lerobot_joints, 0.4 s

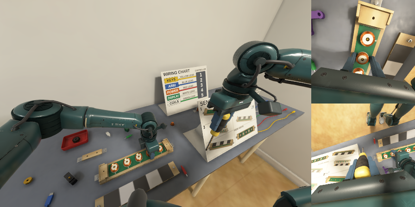R joints 127 66 -105 127 -67 96 -132, 330 -252 266, 1 1 -100, -23 97 1, 29. L joints 88 9 -108 92 -92 71 11, 407 -24 26, 0 0 -100, -96 -29 0, 42. Torso joints 423. Base. Head -8 34. Camera 117 -12 519, 82 -11 -56, -14 -99 0
{"right_j1.pos": 127.2, "right_j2.pos": 66.0, "right_j3.pos": -104.6, "right_j4.pos": 127.4, "right_j5.pos": -66.6, "right_j6.pos": 95.9, "right_j7.pos": -132.3, "right_grip.pos": 26, "left_j1.pos": 88.1, "left_j2.pos": 8.6, "left_j3.pos": -108.5, "left_j4.pos": 91.9, "left_j5.pos": -92.5, "left_j6.pos": 71.2, "left_j7.pos": 10.7, "left_grip.pos": 39, "t1.pos": 422.8, "forward.pos": 0.0, "left.pos": 0.0, "turn_left.pos": 0.0, "pan.pos": -7.9, "tilt.pos": 34.4}

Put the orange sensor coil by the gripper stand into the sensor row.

{"right_j1.pos": 127.3, "right_j2.pos": 66.0, "right_j3.pos": -104.6, "right_j4.pos": 127.4, "right_j5.pos": -66.6, "right_j6.pos": 95.9, "right_j7.pos": -132.2, "right_grip.pos": 0, "left_j1.pos": 88.7, "left_j2.pos": 8.9, "left_j3.pos": -108.1, "left_j4.pos": 92.5, "left_j5.pos": -92.1, "left_j6.pos": 71.7, "left_j7.pos": 10.8, "left_grip.pos": 49, "t1.pos": 422.8, "forward.pos": 0.0, "left.pos": 0.1, "turn_left.pos": 0.0, "pan.pos": -7.8, "tilt.pos": 34.3}
